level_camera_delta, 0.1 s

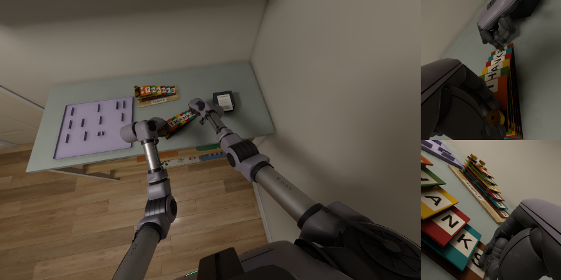R -114 769 496, -27 93 22, -72 -35 60, 0, tips 21 44 80, 20 37 120, 5 43 75, -11 40 66, -27 37 60. L -255 708 322, 0 100 0, -40 0 -92, 20, tips 15 -28 124, 22 -62 126, 5 -63 125, -11 -40 66, -27 -38 59. Base. Head -17 69. Camera 785, 0 93 36, 100 0 0

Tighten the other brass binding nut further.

R501506496500500500500t500500500i500504502m500500500r500500500l500500500 L500500499500501500498t500501500i500501500m500504500r500500500l500500499 E501500
